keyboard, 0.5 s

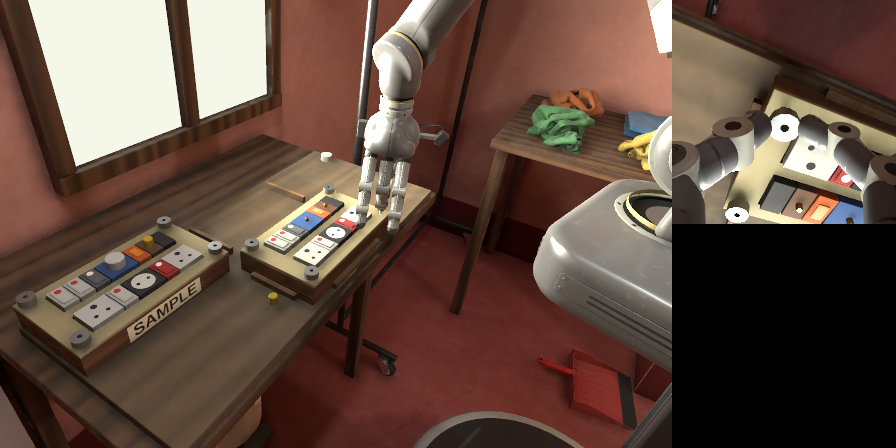R 126 462 783, 0 100 -2, -20 -2 -98, 19, tips 0 -22 176, 30 100 175, 0 20 178, -30 99 175. Camera 566, 4 57 82, 100 -7 0

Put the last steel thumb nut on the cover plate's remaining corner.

> f11 x15
